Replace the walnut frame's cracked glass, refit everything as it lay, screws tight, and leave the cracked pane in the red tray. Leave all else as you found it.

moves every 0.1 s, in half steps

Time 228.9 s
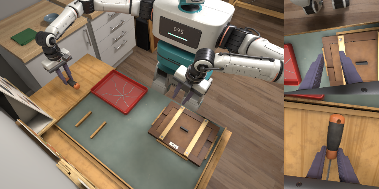C554 R398683409502600498438500421027e426614479 L537667366482598513579522443050e621599340

R573444473492500487500 L453434486519500528500
R595458462490500486500 L454436485519500528500
R609472457488498482500 L453436484520500527500
R614476456487498481500 L452434485519500526500
R617476456485500480500 L453434486519500526500
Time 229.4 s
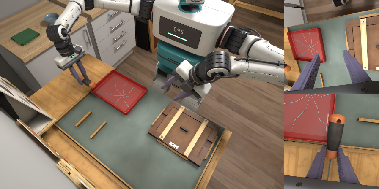C554 R426673398516598488439500421027e427611481 L524648363459586530570551449058e626602341

R617476456485500480500 L456434486519500528500
R616476455485498480500e501494491 L459438485519500528500
R617474453485498480500 L465448487515500520500
R617472453485498480500 L474462491511498515500e496498499
R616474455485498480500 L485480497
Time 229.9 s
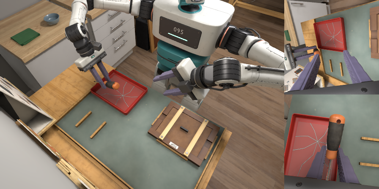C554 R459666386534591475440501420027e427610478 L515634359443571541558570458058e625605340

R616474455485498480500
R616474455485500480500
R614474456485500480500e505494469
R609474457486498482500
R598476462487500484500
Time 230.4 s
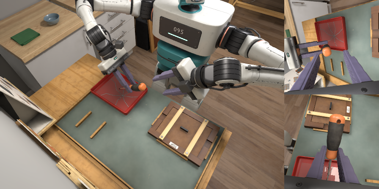C554 R490659374549580465441500419027e428609469 L514634359443571541557571458058e625604340

R575480470489500487500
R551486480491500491500
R525492489495500494500
R508498496
hold
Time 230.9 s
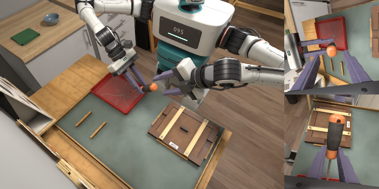C554 R499656370554574461441500419027e429610464 L514634359443571541557571458058e625604340

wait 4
L500500503
hold
L500500500
hold
L497502500
L486516510
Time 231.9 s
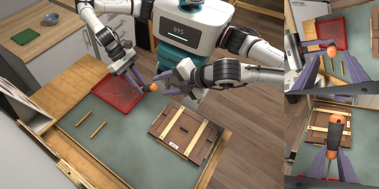C554 R499657370554575461441500419027e429610464 L514635360443571541557571459058e625604340

L473534520
L462548529
L455554532
L460548528
L469540522
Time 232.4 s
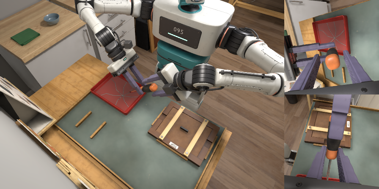C554 R499657370554575461441500419027e429610464 L503647367443571541558570458058e618606337

L476530517
L481524513
L489514509e491496499
hold
hold
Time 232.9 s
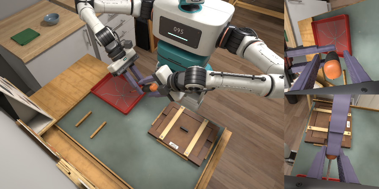C554 R499657370554575461441500419027e429609464 L500652370443571541557570458058e613607336

L501498498500500500460
L501498498500500500460
L500500500500500500460
hold
hold
L500500500500500500461
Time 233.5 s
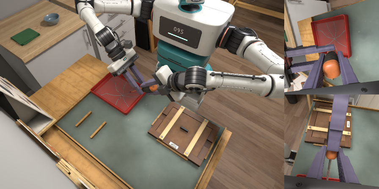C554 R499657371554575461441500419027e429610464 L500652370443571541558570458029e614607336

hold
hold
hold
hold
R500502500500500500528
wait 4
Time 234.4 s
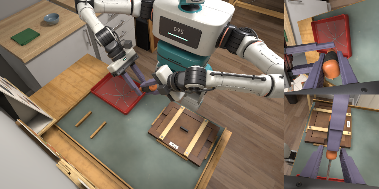C554 R499657371554574461441500419052e429610464 L500652370443571541558570458029e613607336

hold
hold
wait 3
R495492504
R486480510
R476466517 L505498493502494494500
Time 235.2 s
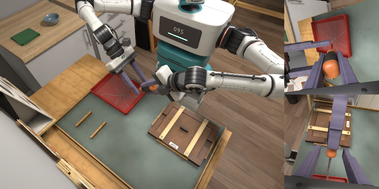C554 R498655371554575461441500419055e429609466 L500652370443571541558570458029e614607336

R468454524 L510496483506484482500
R468454524 L518494471509468467500
R474466519 L525494459512452452500
R485478511 L533492447512438445500e473434520
L538488439510428441500e466426527
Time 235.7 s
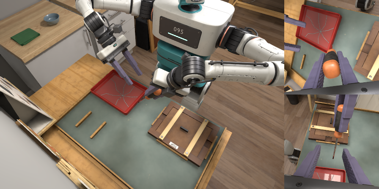C554 R491644377554574461441500419055e428608473 L507650359461588528591542498029e610595339

L541486436504420442500e461428531
L541486436498416444500e454432534
R498500499 L538486439491418450500e453440535
L535486444487424459500e456450535
L530488455488438469500
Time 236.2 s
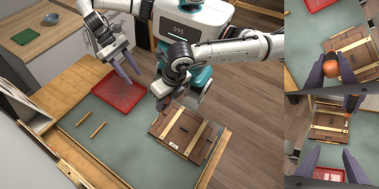C554 R490644377554575461441500419055e428608472 L518646342493600505576502565029e598578348

L520490468489456480500
L511494481491474489500
L505498493496488495500
hold
hold
hold
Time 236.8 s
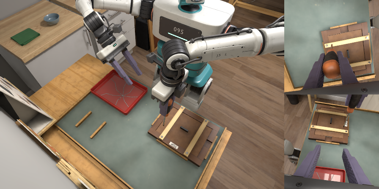C554 R491644377554575461441500419055e428608472 L520645339500600500563500578029e594575351

L498516486500504500500
L495534472
L496540468500504500500
L497536473
L497528483499504502500
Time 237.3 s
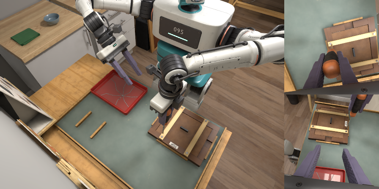C554 R491644377554575461441500419055e428608472 L519652333500600500565500576029e592580348

L497520493499504502500
L500518497500504500500e498502499
L500516500500506500500
L499510502500520500500
L500508500500538500500
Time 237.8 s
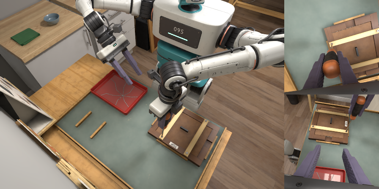C554 R491644377554575461441500419055e428608472 L519657332500600500572500569029e592581347

L501508498500568500500
L500508500500594500500e504520488
L500508500500606500500e501518488
R500500500 L500506500500610500500e501520488
L500506500500610500500
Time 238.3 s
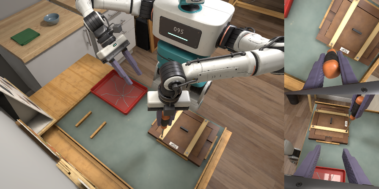C554 R491644377554575461441500419055e428608472 L519657332500600500600500491029e593586344

L500506500500610500500
L500506500500610500500e501520488
L500506500498610499500
L502506501498610499500e501518491
L502506501500610500500
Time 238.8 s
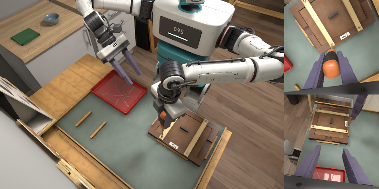C554 R491644377554575461441500419055e428608473 L518657332500600500542500409029e593591341

L503506500500610500500e501518491
L501506498500610500500
L500506500498610499500e499516494
L502506501498610499500
L503506500498610499500e502514494
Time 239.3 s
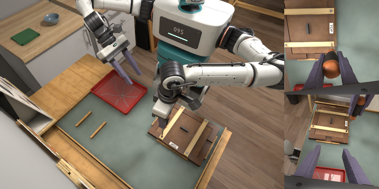C554 R491645377554575461441500419055e428608472 L519657332500600500443500418029e593596339

L501506498500610500500
L501506498500610500500
L501506498500610500500e501514496
L501506498500610500500
L501506498500608500500
